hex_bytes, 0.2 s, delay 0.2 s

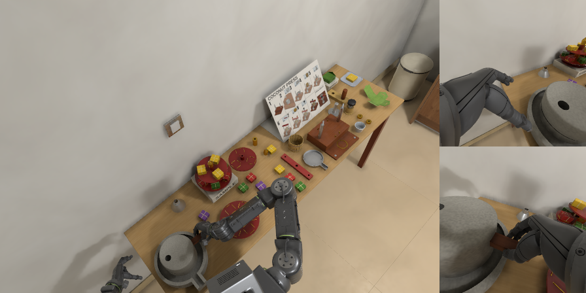R -251 1364 468, -38 89 -25, -56 -1 83, 19, tips 12 22 104, 20 53 106, 5 54 105, -9 36 47, -18 35 43. L -496 1272 319, 49 79 36, 58 2 -82, 81, tips 13 10 103, 20 -88 105, 6 -89 105, -9 -34 55, -19 -33 49. Base. Camera 2257, -9 81 57, 99 11 0

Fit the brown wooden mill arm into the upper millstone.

8357FC820800800800F4F800800800800800800800800800800800800800800800800800800800800800000800800800800800800800800800800800800800800800800800800
